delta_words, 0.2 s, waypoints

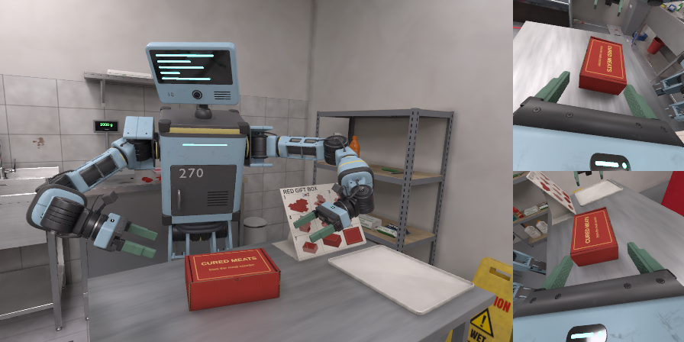R -260 308 707, 87 42 26, 29 0 -96, 100. L 155 307 830, -87 42 -26, -29 -1 96, 100. Base. Camera 480, 0 16 99, 100 -3 0

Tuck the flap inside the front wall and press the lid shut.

done
